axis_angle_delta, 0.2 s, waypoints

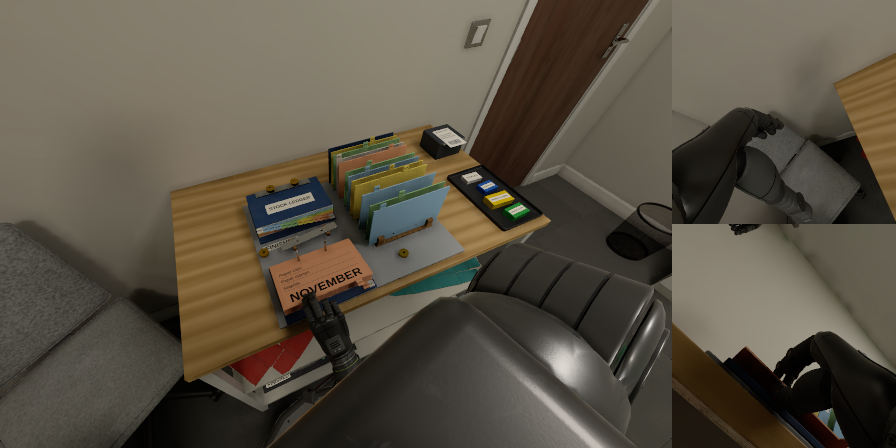R 309 -173 47, 96 -28 -9, 14 17 98, 0, tips 16 40 123, 24 54 125, 6 51 123, -11 43 56, -22 42 51. L 523 174 441, 0 0 -100, -100 0 0, 96, tips 15 12 123, 21 -106 124, 4 -106 125, -13 -107 122, -28 -104 102. Base. Head -38 50. Camera 51 -47 663, 50 -40 -77, -62 -79 0

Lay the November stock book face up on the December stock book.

right position: 0.0 0.0 0.0; rotation: -0.45 -0.89 -0.07 0.1; thumb: -0.1 0.7 -0.2; index: -0.2 -0.6 -0.2; middle: 0.0 -0.3 -0.2; ring: 0.0 0.0 0.0; little: 0.1 -0.1 0.1
left position: 0.0 0.0 0.0; rotation: 0.50 0.87 0.02 0.1
base: 0.0 0.0 0.0
